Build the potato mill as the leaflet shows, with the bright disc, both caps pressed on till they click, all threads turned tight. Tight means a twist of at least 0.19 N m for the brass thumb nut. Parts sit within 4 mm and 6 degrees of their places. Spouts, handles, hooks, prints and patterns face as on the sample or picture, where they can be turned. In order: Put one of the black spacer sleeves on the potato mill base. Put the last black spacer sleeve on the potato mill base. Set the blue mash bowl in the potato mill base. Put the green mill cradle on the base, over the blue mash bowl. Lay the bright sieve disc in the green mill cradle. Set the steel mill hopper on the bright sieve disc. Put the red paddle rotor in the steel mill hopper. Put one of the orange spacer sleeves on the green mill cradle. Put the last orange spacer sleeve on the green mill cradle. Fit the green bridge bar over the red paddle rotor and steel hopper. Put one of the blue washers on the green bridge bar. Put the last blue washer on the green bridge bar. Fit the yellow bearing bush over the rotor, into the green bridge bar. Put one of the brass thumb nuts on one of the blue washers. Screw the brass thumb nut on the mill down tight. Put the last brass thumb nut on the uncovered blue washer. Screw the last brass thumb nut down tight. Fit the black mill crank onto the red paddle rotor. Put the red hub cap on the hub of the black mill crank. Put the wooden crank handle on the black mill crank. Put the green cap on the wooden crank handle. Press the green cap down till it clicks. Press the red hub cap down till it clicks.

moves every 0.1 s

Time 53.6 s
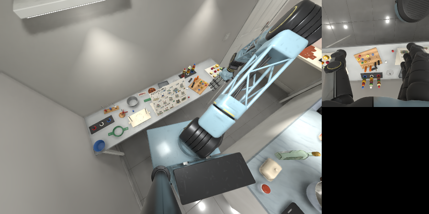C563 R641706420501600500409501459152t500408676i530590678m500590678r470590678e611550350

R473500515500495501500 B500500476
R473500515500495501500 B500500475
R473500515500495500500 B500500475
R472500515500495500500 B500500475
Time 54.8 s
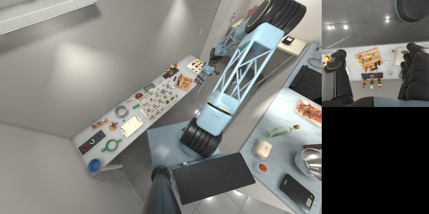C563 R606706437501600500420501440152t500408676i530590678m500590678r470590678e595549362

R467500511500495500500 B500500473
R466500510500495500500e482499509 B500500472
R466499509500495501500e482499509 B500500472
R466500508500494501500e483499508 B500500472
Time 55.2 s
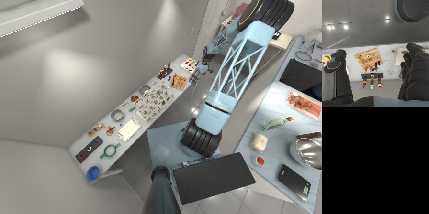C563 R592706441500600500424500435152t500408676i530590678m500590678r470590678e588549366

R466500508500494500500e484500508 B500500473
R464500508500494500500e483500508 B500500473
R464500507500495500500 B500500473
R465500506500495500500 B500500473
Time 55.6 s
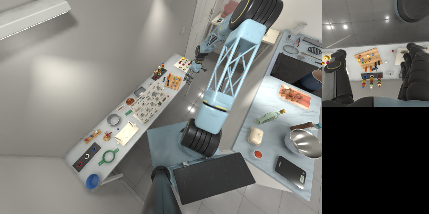C563 R578706444500600500430500429152t500408676i530590678m500590678r470590678e581549369

R466500505500495500500 B500500474
R466499504500495500500 B500500474
R466499504500495500500 B500500475
R466500503500494500500 B500500475
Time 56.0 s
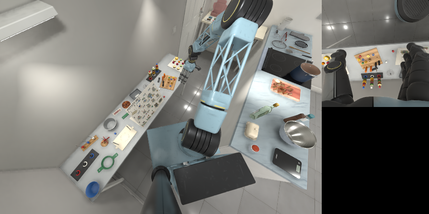C563 R566706446500600500434500425152t500408676i530590678m500590678r470590678e575549371

R467500503500494500500 B500500475
R468500502500495500500 B500500475
R468500501500496501500 B500500476
R468500500500495501500 B500500477
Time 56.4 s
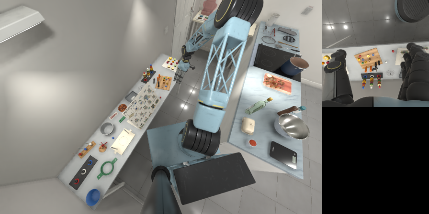C563 R551706447500600500441500419152t500408676i530590678m500590678r470590678e567549374

R469500500500495500500 B500500477
R470500500500495500500 B500500478
R470500499500496500500 B500500478
R471500498500496500500 B500500479
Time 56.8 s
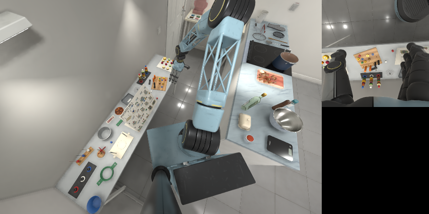C563 R539706447500600500446500416152t500408676i530590678m500590678r470590678e562549375

R472500498500496500500 B500500480
R472500498500495500500 B500500481
R473500498500495500500 B500500481
R474499498500496500500 B500500482
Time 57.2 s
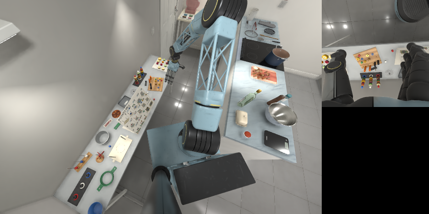C563 R527706447500600500452500412152t500408676i530590678m500590678r470590678e555549376

R476499497500497500500 B500500483
R477500497500497500500 B500500484
R478500497500496500500 B500500484
R479500497500496500500 B500500485
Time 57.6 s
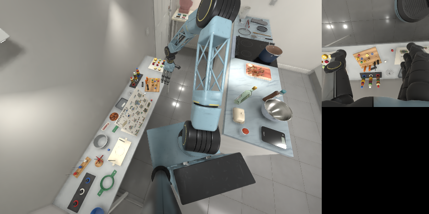C563 R519706446501600500455500411152t500408676i530590678m500590678r470590678e551549377

R480500497500497501500 B500500486
R481500496500497501500 B500500487
R483500496500497500500 B500500488
R483499497500497500500 B500500490
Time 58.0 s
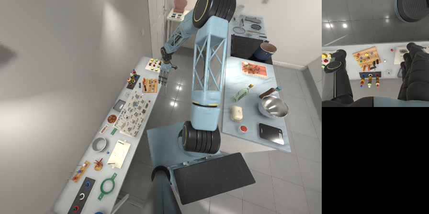C563 R510706444500600500460500408152t500408676i530590678m500590678r470590678e547549377

R483500497500498500500 B500500491
R485500497500498500500 B500500491
R488500497500498500500 B500500492
R490499497 B500500493
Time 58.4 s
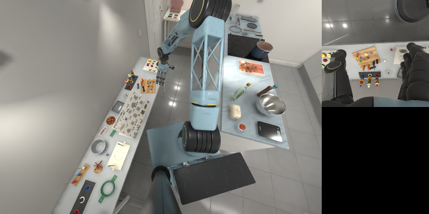C563 R504706443500600500463500407152t500408676i530590678m500590678r470590678e544549378

R490499497500499500500 B500500495
R490500498500498500500 B500500495
R492500499 B500500496
R495500499
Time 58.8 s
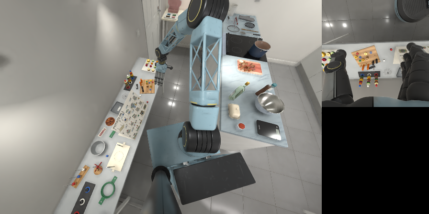C563 R501706442500600500465500406152t500408676i530590678m500590678r470590678e542550378

R496500499
R496500498500499500500
R498500498 B501500500
R499500496 B503500500
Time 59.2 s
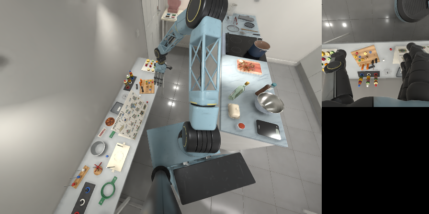C563 R499706442500600500466500406152t500408676i530590678m500590678r470590678e541550378

R501500495 B505500500
R501500494 B506500500
R502500493 B508500500
R502500490e497494495 B509500500
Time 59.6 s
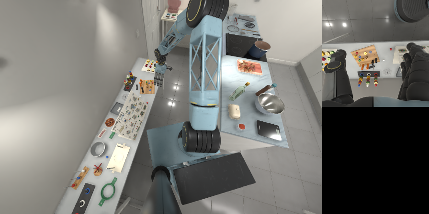C563 R499706440500600500466500406152t500408676i530590678m500590678r470590678e541548377

R503500489 B511500500
R502500488 B512500500
R503499487 B514500500
R504500486 B514500500
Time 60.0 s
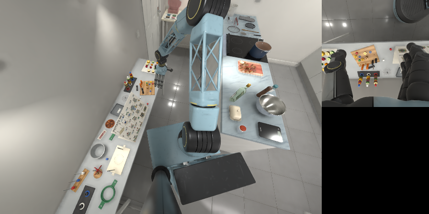C563 R500705435500600500466500406152t500408676i530590678m500590678r470590678e540545375

R504500485 B515500500
R504500483 B516500500
R504499483 B518500500
R504500483 B518500500
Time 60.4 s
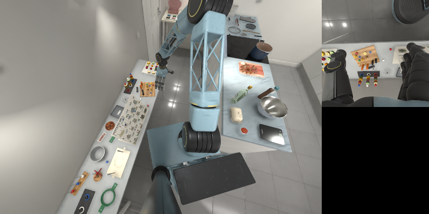C563 R502705428500600501466501406152t500408676i530590678m500590678r470590678e540542372

R504500483 B518500500
R504500482 B518500500
R504499482 B518500500
R504500482 B518500500
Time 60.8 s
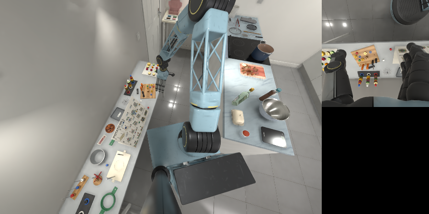C563 R504705421500600501466501406152t500408676i530590678m500590678r470590678e540539370

R504500483 B517500500
R504500483 B517500500
R504499484 B516500500
R504499485 B516500500
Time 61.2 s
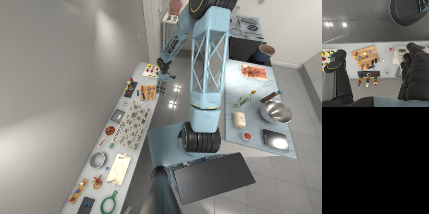C563 R505705414500600501466501406152t500408676i530590678m500590678r470590678e539536367

R503500486 B514500500
R503500487 B513500500
R503500488 B512500500
R503500489 B511500500
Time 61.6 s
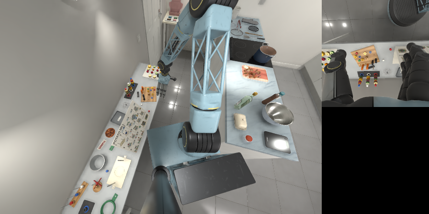C563 R506705409500600500466500406152t500408676i530590678m500590678r470590678e539534365

R502500491 B509500500
R501500492 B508500500
R501499494 B506500500
R501500496 B504500500
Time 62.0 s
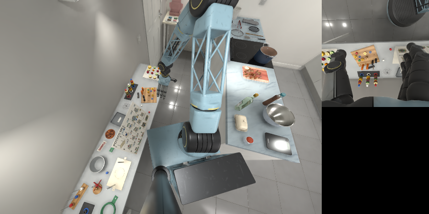C563 R507705406500600500466500406152t500408676i530590678m500590678r470590678e538533364

R501500498 B502500500
R501500499
R501500501 B501500501
B500500502
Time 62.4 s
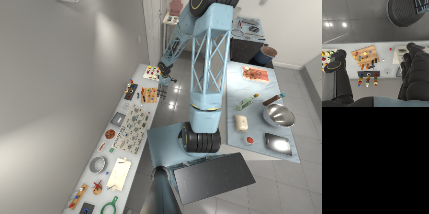C563 R507705406500600500466500406152t500408676i530590678m500590678r470590678e539533364

R501500501500501500500 B500500503
R502500501 B500500504
R503499501 B500500506
R504500501 B500500507
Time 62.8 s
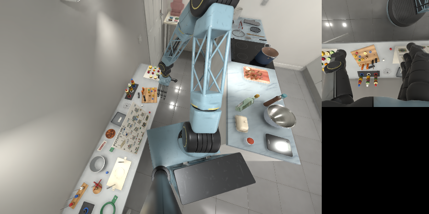C563 R508705406500600500465500406152t500408676i530590678m500590678r470590678e539533364

R505500501500501500500 B500500508
R507500501 B500500509
R508500502500502500500 B500500510
R509500502500502500500 B500500511
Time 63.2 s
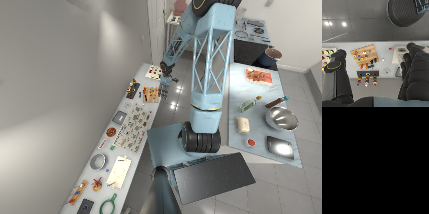C563 R510705407500600500463500407152t500408676i530590678m500590678r470590678e541533364

R509499502500502500500 B500500512
R511500502500502500500 B500500513
R512500502500502500500 B500500514
R514500503500503500500 B500500515
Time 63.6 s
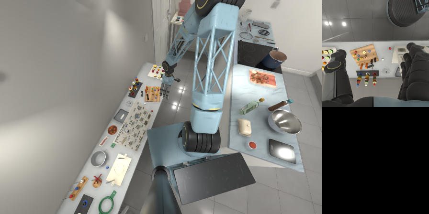C563 R515705407500600500461500408152t500408676i530590678m500590678r470590678e544533364

R514500503500503500500 B500500516
R515500503500503500500 B500500517
R516500502500503500500 B500500518
R517500503500503500500 B500500519
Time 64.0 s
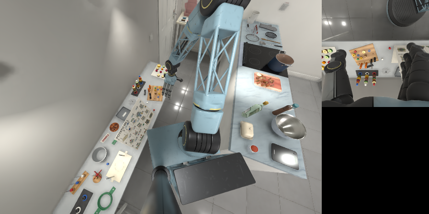C563 R520705409500600500457500409152t500408676i530590678m500590678r470590678e547533364

R518500503500504500500 B500500520
R519500503500504500500 B500500520
R520499502500504500500 B500500521
R522499502500504500500 B500500522
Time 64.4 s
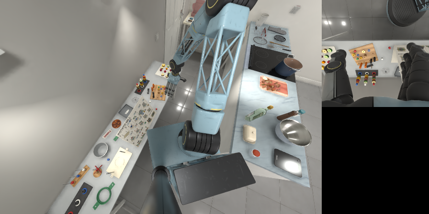C563 R528705410500600500452500412152t500408676i530590678m500590678r470590678e553533363

R522500502500504500500 B500500523
R523500502500504499500e507499498 B500500523
R523500501500504499500e507498498 B500500524
R523500501500505500500e510499497 B500500524
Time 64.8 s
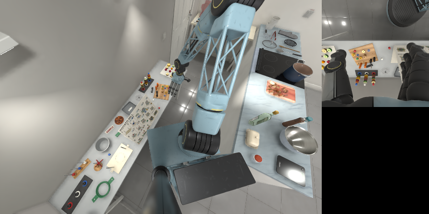C563 R537705410500600500447500415152t500408676i530590678m500590678r470590678e557533362

R525500500500505500500e514500497 B500500525
R526500500500505500500 B500500525
R526499500500505500500 B500500526
R526500500500505500500 B500500526
